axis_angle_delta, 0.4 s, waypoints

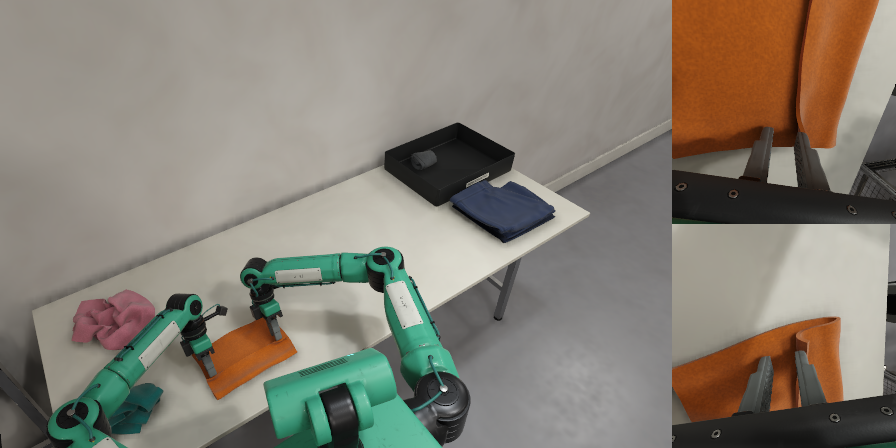R 609 -125 880, -38 1 -93, -93 0 38, 24. L 605 84 881, -37 0 -93, -93 0 37, 23. Base. Camera -223 166 2039, 64 -40 -65, -55 -83 -3

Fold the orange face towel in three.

right position: 2.1 0.0 0.3; rotation: -0.04 -1.00 0.00 7.5; gripper: 2.8
left position: 2.1 0.0 0.2; rotation: 0.02 -1.00 0.00 7.7; gripper: 2.6
